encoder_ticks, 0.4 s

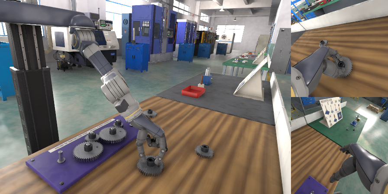R joints 52 95 -60 98 61 -115 109, 517 -302 301, 27 20 -94, 34 -93 -10, 96, tips 15 -12 123, 21 106 124, 4 106 125, -13 107 122, -28 104 102. L joints -3 59 -45 48 3 -76 87, 702 65 28, 19 -19 -96, -71 -71 0, 21, tips 15 -28 124, 24 -64 125, 6 -63 126, -10 -40 66, -21 -39 60. Torso joints 574. Base. Camera 973 -281 379, -62 71 -33, 74 67 5
2640,3134,1367,3165,2738,738,3284,96,15,-12,123,21,106,124,4,106,125,-13,107,122,-28,104,102,2018,2718,1542,2593,2077,1187,3038,21,15,-28,124,24,-64,125,6,-63,126,-10,-40,66,-21,-39,60,574,0,0,2048

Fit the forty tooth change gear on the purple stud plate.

2640,3134,1367,3164,2738,738,3284,96,15,-12,123,21,106,124,4,106,125,-13,107,122,-28,104,102,2018,2718,1542,2592,2079,1187,3038,3,17,-51,117,23,-53,121,5,-50,120,-10,-40,62,-21,-39,57,574,0,0,2048
